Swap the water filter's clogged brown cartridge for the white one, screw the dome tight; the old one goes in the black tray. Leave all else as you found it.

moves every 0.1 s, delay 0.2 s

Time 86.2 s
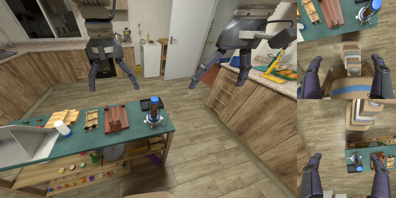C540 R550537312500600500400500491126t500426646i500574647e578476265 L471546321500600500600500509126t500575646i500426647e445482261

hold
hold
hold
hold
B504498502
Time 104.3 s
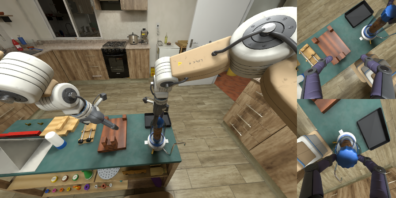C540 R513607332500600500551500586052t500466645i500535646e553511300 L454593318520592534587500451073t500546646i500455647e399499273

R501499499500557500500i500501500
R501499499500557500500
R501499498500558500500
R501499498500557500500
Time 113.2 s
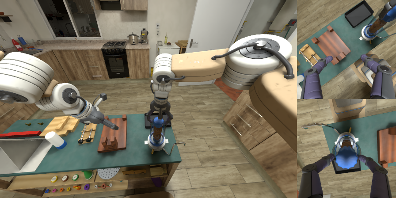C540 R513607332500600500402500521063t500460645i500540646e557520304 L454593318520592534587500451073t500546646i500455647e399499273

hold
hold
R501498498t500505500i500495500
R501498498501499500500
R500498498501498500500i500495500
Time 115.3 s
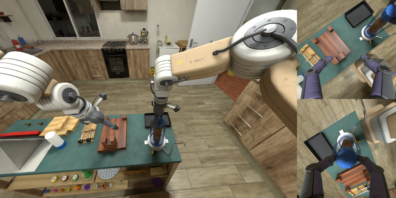C540 R513606332501600500466501406045t500469645i500530646e554512300 L454592318519592534587500451073t500546646i500455647e399499273

R500498498500443500500
R500498497500441501500e499502501
R500498497500443500500e499502501
R500498497499442500500e498504501
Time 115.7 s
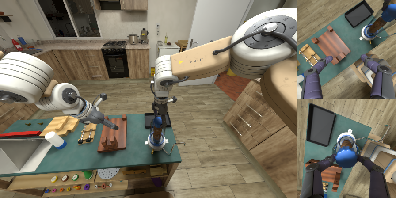C540 R513606332500600500545500411045t500469645i500530646e553511299 L454593318519592534587500451073t500546646i500455647e399499273

R500498497499442500500
R500497497500442500500e497500499
R500497497500442500500e499502501
R500496497500442500500e499502501
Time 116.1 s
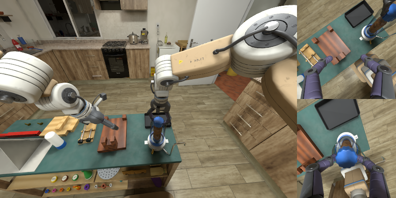C540 R513606332500600500596500472045t500469645i500530646e553510299 L454592318519592534587500451073t500546646i500455647e399499272

R501495497500442500500e498500500
R501495497500443500500e498499499
R501494497499444500500e496496497
R501494497500452500500
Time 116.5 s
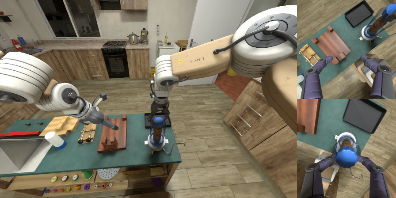C540 R513606332500600500586500551045t500469645i500530646e553510299 L454593318520592534587500451073t500546646i500455647e399499272

R501494498500463500500
R501497499500479500500
R501498500
hold
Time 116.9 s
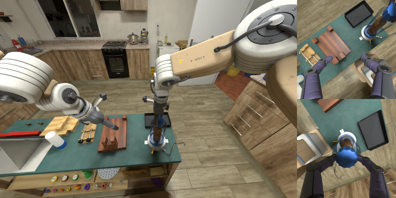C540 R513605332500600500539500592044t500470645i500530646e552508298 L454593318520592534587500451073t500546646i500455647e399499273

hold
hold
R501498498
R501496498
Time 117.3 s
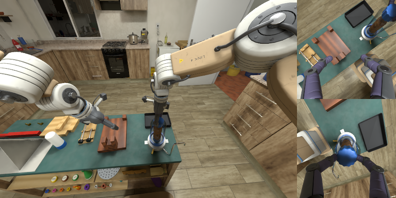C540 R513604332500600500537500593044t500470645i500531646e552507297 L454593318520592534587500451073t500546646i500455647e399499273

R501490499500501500500
R501482499500503500500
R501472499500507500500 L504500498501500500500
R501465498500510500500 L508503498502500499500
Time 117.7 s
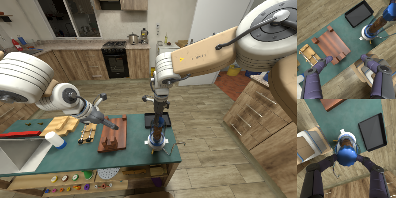C540 R513602332500600500538500593044t500470645i500530646e552507297 L454593318520592534587500451073t500546646i500455647e399499273

R501458499500513500500 L518508497506500497500
R501455499500515500500 L528514496510500495500
R501454499500515500500 L538520494513500493500
R502454499500515500500 L547525493516500491500
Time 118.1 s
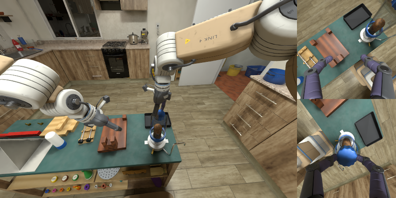C540 R513588332500600500552500586044t500470645i500530646e553500293 L459595318522589539587500451073t500546646i500455647e401500275

R508460501500516500500 L551526493517500490500e553530531
R517467503500516500500 L552527493518500490500e564537529
R529478506500515500500 L552528493518500490500e569548524
R540487509500514500500 L552527493518500490500e563563518
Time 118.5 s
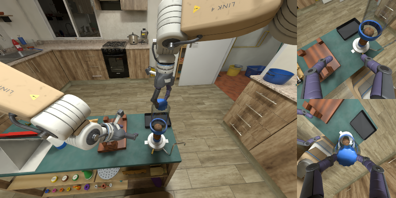C540 R515571332500600500569500572044t500470645i500530646e553493287 L478606316532576557587500451073t500546646i500455647e417509286

R548494512500514500500 L548524494516500491500e545571511
R551497513500514500500 L540520496513500492500e525563504
R552498513500514499500 L527516500509500495500e514537500
R550498513500514499500 L516511503506500497500e511513498
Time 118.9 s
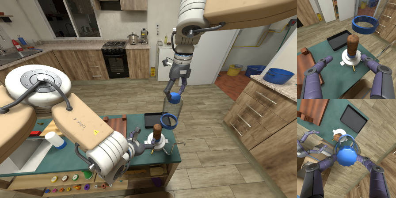C540 R531567337499600500583500556044t500470645i500530646e561490287 L498616315540557572587500451073t500546646i500455647e440532294

R545497511500513499500e517508508 L508505503e509499498
R539498510500511499500 L504501501e506494499
R529499507500508499500 L500499500
R517499503500505499500
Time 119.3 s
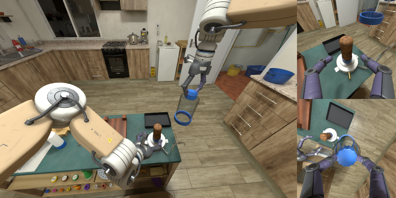C540 R551566343500600500592500539044t500470645i500530646e571491288 L504621317542550576588500452073t500546646i500455647e445543293

R507498500
hold
hold
hold
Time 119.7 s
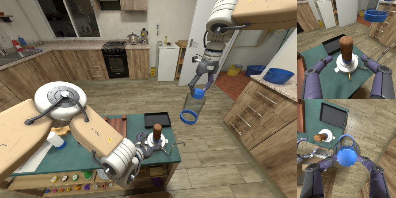C540 R558566345500600500594500533044t500470645i500530646e574492289 L504621317542550576587500451073t500546646i500455647e445542293

L500498498
hold
R498498497
R496498497
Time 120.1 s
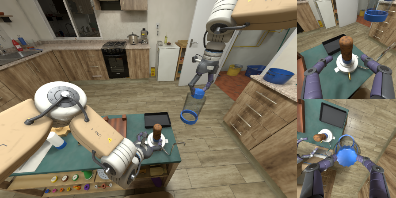C540 R558566345500600500594500534044t500470645i500530646e574492289 L504621317542550576587500451073t500546646i500455647e445542293

hold
hold
hold
L502500502t500495500i500505500
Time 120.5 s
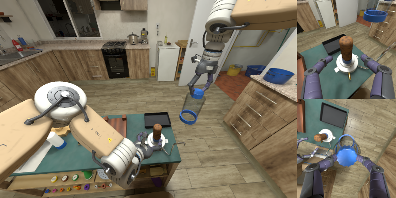C540 R557566344500600500594500534044t500470645i500530646e574492289 L504621317542550576587500451073t500546646i500455647e445542293

L505501506e507492498
L508503512t500495500i500505500e508491498
L510504518t500495500i500505500e507493498
L511504519t500495500i500505500e508495498
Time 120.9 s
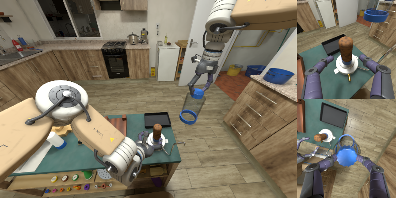C540 R557566344500600500594500534044t500470645i500530646e574492289 L506622319542550576587500452066t500542646i500459647e447541293

L510503516t500495500i500505500e503500499
L508502513t500495500i500505500e501502500
L505502510t500495500i500505500e498504501
L504501507t500495500i500505500e499503501
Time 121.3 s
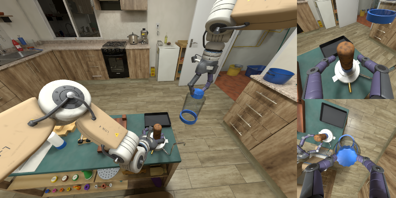C540 R557566344500600500594500534044t500470645i500530646e574492289 L510624327542550576587500452055t500536646i500464647e449540292

L502500504t500495500i500505500e498503501
Lt500495500i500505500e497503500
Lt500494500i500501500
Lt500492498i500512497
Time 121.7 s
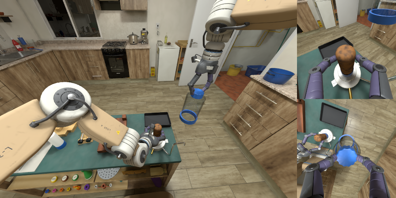C540 R557566344500600500594500534044t500470645i500530646e574492289 L512625330542550576587500452045t500530646i500469647e448541292

Lt500477491i500534487
Lt500465483i500551472
Lt500462480i500554467
Lt500461480i500555467
Lt500462480
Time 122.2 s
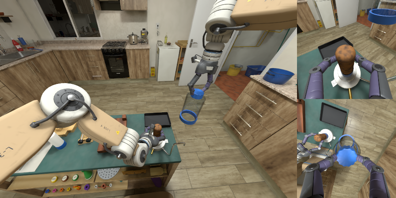C540 R557567344500600500594500534044t500470645i500530646e574493289 L512625330542550576587500451040t500527646i500470646e447542293

L499497499
L499495499
L499490499e490501501
L499484499e482502504
L499478499e480501503
